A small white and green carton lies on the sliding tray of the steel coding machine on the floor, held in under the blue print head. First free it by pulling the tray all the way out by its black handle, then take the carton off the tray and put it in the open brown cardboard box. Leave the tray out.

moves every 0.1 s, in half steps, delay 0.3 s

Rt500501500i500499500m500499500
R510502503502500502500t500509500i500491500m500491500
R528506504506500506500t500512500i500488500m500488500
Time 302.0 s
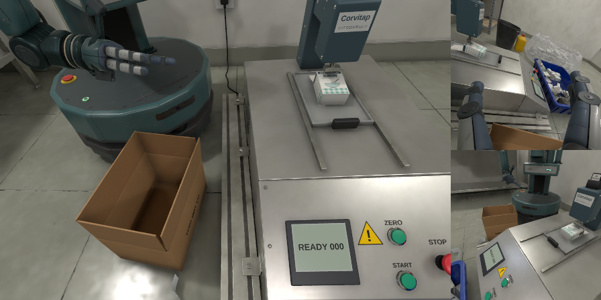C548 R468547347598510482488457410106t500437622i510562623m490562623e414484359

R550510504507500511500t500511500i500489500m500489500
R568514505511502515500t500508499i500490499m500490499
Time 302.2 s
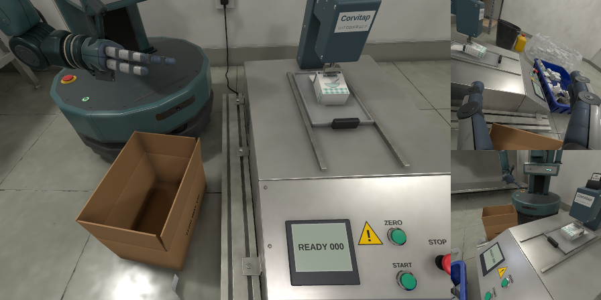C548 R468547347598511482488457410106t500437622i510562623m490562623e414484359

R582518508515502519500t500507499i500490499m500490499
R591522511516502521500t500506500i500489500m500489500
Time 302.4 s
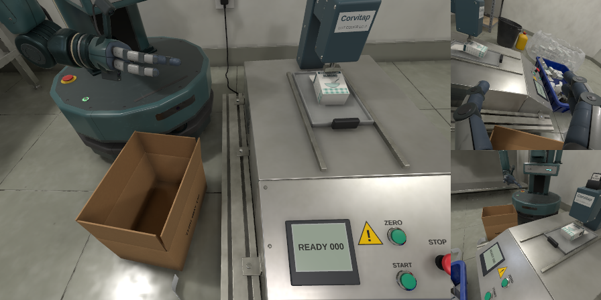C548 R472548347597514482489459409092t500446623i510553624m490553624e417483359

R597522511516504521500t500506500i500495500m500495500
R598522509516506521500t500507500i500495500m500495500
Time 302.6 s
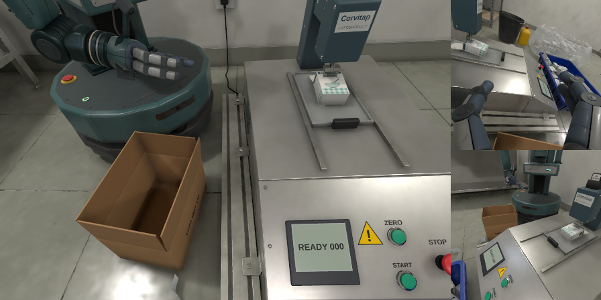C548 R481550348596521483491463407082t500451622i510547623m490547623e424481357

R598522509516506521500i500499500m500499500
R598522509516506521500t500505501i500492500m500492500
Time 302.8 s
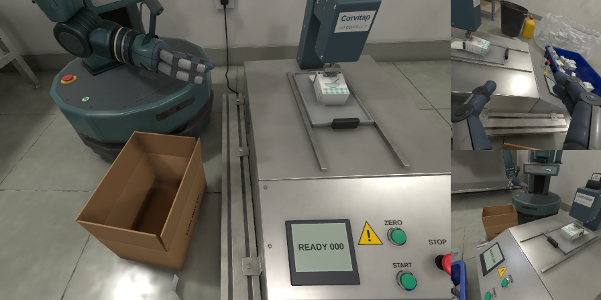C548 R491553349594530484494469405072t500454622i510541623m490541623e434479357

R598522509516506521500t500499500i500498500m500498500
R598522509514506523500t500502500
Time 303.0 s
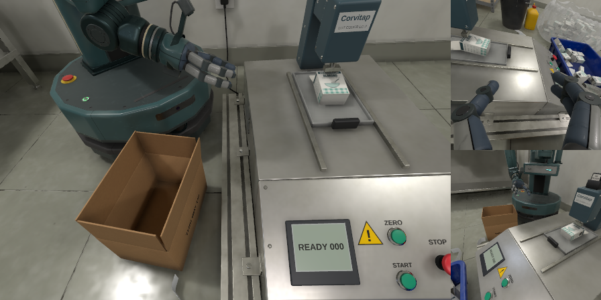C548 R502556350591538484494474404067t500458622i510539623m490539623e447477358

R600520510514508523500t500508499i500494499m500494499
R600520510514508521500t500519497i500486498m500486498
